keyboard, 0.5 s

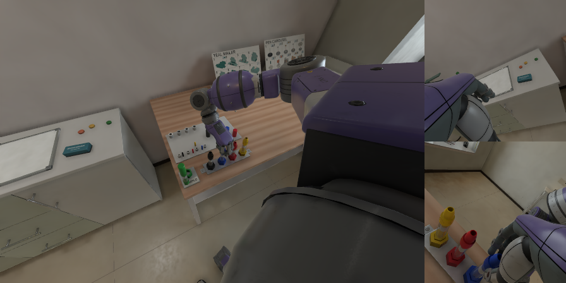R 45 475 358, 0 100 0, 65 0 -76, 21, tips 15 29 124, 24 65 125, 6 65 126, -10 40 66. L -469 133 18, 0 100 0, 71 0 -71, 96, tips 15 12 123, 21 -106 124, 4 -106 125, -13 -107 122. Base. Head -45 50. Camera 578, 0 77 64, 100 0 0

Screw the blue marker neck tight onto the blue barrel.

R> s1 e47 x20 thumb 3 22 -9 index -2 -10 -3 middle 0 -11 -5 ring 0 0 -3
